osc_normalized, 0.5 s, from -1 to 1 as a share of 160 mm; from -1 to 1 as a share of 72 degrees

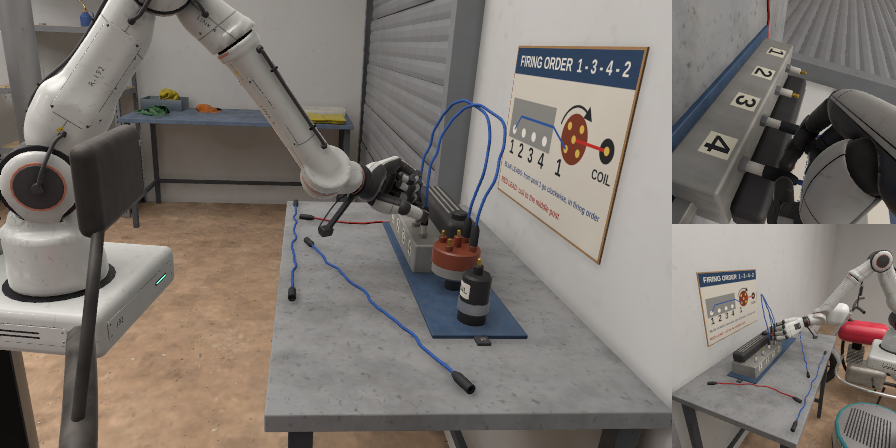R 699 345 129, 91 9 -40, -8 100 4, 0, tips 22 51 155, 26 79 158, 9 64 89, -15 61 79, -32 59 72. Base. Camera 582 -747 474, -7 94 -33, 99 9 4

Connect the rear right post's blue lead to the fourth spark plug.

[0.006, 0.008, 0.039, 0.000, 0.000, 0.000, 0.89, -0.018, -0.137, 0.047, -0.017, 0.142, 0.055, 0.000, -0.003, 0.009, 0.001, -0.004, 0.008, -0.002, -0.003, 0.006, 0.000, 0.000, 0.000]
